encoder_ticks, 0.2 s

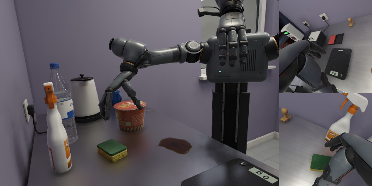R joints 45 76 -30 81 -118 73 -114, 656 -404 149, 15 25 -96, 67 -74 -9, 96, tips 17 -13 122, 29 106 123, 6 107 125, -18 107 121. L joints 105 32 -67 70 -108 87 -120, 600 -93 299, 0 0 -100, -100 0 0, 96, tips 17 13 122, 29 -106 123, 6 -107 125, -18 -107 121. Torso joints 678. Camera 1204 -144 339, -92 -33 -22, -33 94 -7
2560,2914,1707,2970,701,2879,754,96,17,-13,122,29,106,123,6,107,125,-18,107,121,3244,2410,1287,2842,818,3034,680,96,17,13,122,29,-106,123,6,-107,125,-18,-107,121,678

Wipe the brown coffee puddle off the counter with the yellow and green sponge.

2573,2917,1677,2960,697,2862,649,96,17,-13,122,29,106,124,6,107,125,-18,107,121,3242,2410,1286,2844,818,3033,682,96,17,13,122,29,-106,123,6,-107,125,-18,-107,121,680
